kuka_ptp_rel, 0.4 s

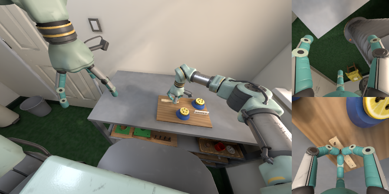R joints 83 15 -95 68 -123 97 82, 591 -80 886, 0 0 -100, -53 85 0, 8, tips 0 -11 133, 11 6 133, -11 6 132. L joints -17 131 49 130 -75 99 -60, 295 246 1205, 0 0 -100, 0 -100 0, 142, tips 0 82 147, 71 -41 147, -71 -41 147. Torso joints 394. Base. Camera 103 18 1428, 66 14 -74, 22 -98 0

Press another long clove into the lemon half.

R: PTP_REL {A1 -0.04, A2 -0.05, A3 -0.01, A4 -0.12, A5 0.01, A6 -0.05, A7 -0.05}
R: GRIP(0.0)
R: SET_thumb({thumb_x 0.0, thumb_y 3.8, thumb_z -0.3})
R: SET_index({index_x -3.2, index_y -1.5, index_z -0.2})
R: SET_middle({middle_x 4.7, middle_y -3.4, middle_z 0.2})
